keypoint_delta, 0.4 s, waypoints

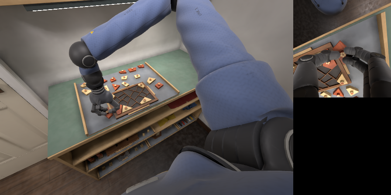R -227 543 394, 0 100 1, -100 0 -6, 7, tips 0 -17 158, 15 14 160, -15 12 160. Base. Camera 1434, 0 73 69, 100 0 0

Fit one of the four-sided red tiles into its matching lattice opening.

R506493552492500506510500492t500502499i500498499m500499499 B500500500
